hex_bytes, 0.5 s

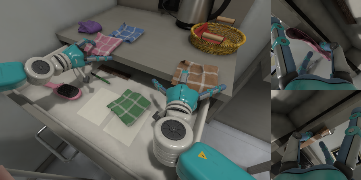R 153 280 280, 40 17 90, -15 -96 25, 29, tips 0 -20 123, 96 0 109, 0 22 123, -96 0 108. L -168 283 465, 52 17 84, -9 99 -14, 28, tips 0 20 123, 96 0 109, 0 -21 123, -93 0 111. Base. Head 31 49. Camera 412, 0 75 66, 100 0 0

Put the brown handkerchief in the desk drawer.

800800800800800800E5680085C8018008008008007C18028008008007FF7FC7FE800800800E9380079E801800800800800851803800800800800800800800800
